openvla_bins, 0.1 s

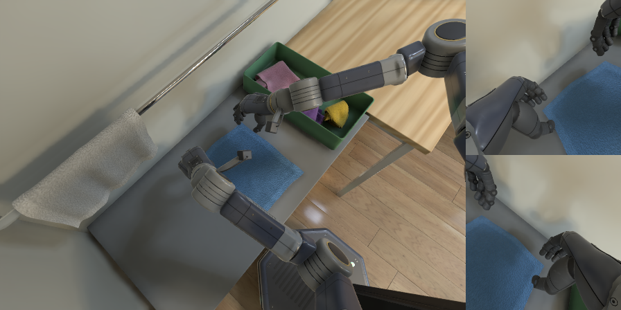R 47 -95 788, -10 45 89, -85 -51 16, 42, tips 15 18 124, 21 75 125, 4 76 125, -13 76 122, -28 77 109. L -80 33 736, 8 27 96, 61 75 -26, 42, tips 15 -19 124, 21 -75 125, 4 -76 125, -12 -76 122, -28 -77 109. Camera 775, -3 -40 -92

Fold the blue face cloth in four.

127 128 129 128 128 128 111 128 128 128 128 128 128 128 128 128 128 128 128 128 128 128 127 127 130 128 128 128 112 128 128 128 128 128 128 128 128 128 128 128 128 128 128 128
